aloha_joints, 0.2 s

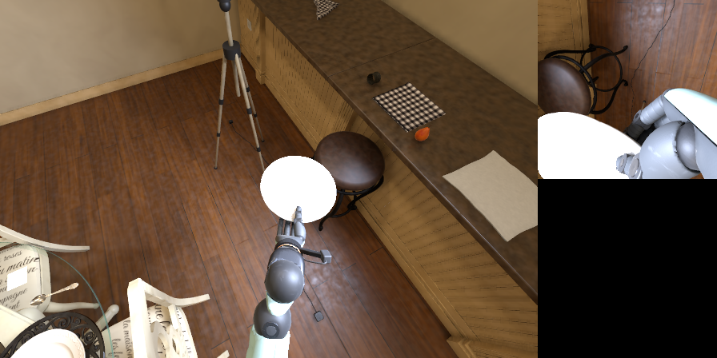R joints 0 -6 125 9 -71 165, 495 -40 377, 100 2 -9, -8 -12 -99, 0, tips 15 47 122, 22 62 125, 5 61 125, -12 56 121, -31 59 110. Torso joints 552. Base. Head 9 62. Camera 264 10 979, 47 7 -88, 15 -99 0
[0.009, -0.103, 2.188, 0.161, -1.237, 2.874, 0.00, 0.015, 0.047, 0.122, 0.022, 0.062, 0.125, 0.005, 0.061, 0.125, -0.012, 0.056, 0.121, -0.031, 0.059, 0.110, 0.552, 0.000, 0.000, 0.000, 0.152, 1.080]

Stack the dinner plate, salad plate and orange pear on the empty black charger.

[0.015, -0.109, 2.191, 0.138, -1.225, 2.890, 0.00, 0.022, 0.081, 0.100, 0.020, 0.041, 0.116, 0.005, 0.049, 0.120, -0.012, 0.053, 0.119, -0.031, 0.060, 0.110, 0.552, -0.026, 0.057, 0.130, 0.154, 1.079]
